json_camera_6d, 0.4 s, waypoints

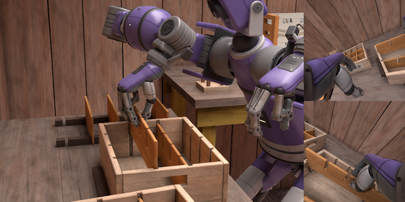R -37 46 1063, 1 98 21, -97 6 -24, 2, tips 14 30 124, 23 48 124, 5 47 125, -10 43 55. L 217 46 837, -7 95 30, 82 -11 55, 64, tips 15 -7 125, 24 -85 126, 7 -86 125, -10 -40 66. Base. Camera 506, 0 -96 -29
{"right": {"position": [-0.037, 0.046, 1.063], "rotation": [0.244, 0.196, -0.950, -0.970, 0.062, -0.236], "gripper": 0.002, "thumb": [0.014, 0.030, 0.124], "index": [0.023, 0.048, 0.124], "middle": [0.005, 0.047, 0.125], "ring": [-0.010, 0.043, 0.055]}, "left": {"position": [0.217, 0.046, 0.837], "rotation": [-0.561, -0.284, 0.778, 0.825, -0.108, 0.555], "gripper": 0.064, "thumb": [0.015, -0.007, 0.125], "index": [0.024, -0.085, 0.126], "middle": [0.007, -0.086, 0.125], "ring": [-0.010, -0.040, 0.066]}, "base": [0.000, 0.000, 0.000]}

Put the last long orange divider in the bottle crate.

{"right": {"position": [-0.037, 0.089, 1.075], "rotation": [0.243, 0.190, -0.951, -0.970, 0.064, -0.235], "gripper": 0.000, "thumb": [0.015, 0.046, 0.120], "index": [0.020, 0.040, 0.120], "middle": [0.005, 0.040, 0.121], "ring": [-0.010, 0.043, 0.056]}, "left": {"position": [0.217, 0.046, 0.837], "rotation": [-0.561, -0.284, 0.778, 0.825, -0.108, 0.555], "gripper": 0.063, "thumb": [0.015, -0.007, 0.125], "index": [0.024, -0.086, 0.125], "middle": [0.007, -0.086, 0.125], "ring": [-0.010, -0.040, 0.066]}, "base": [0.000, 0.000, 0.000]}
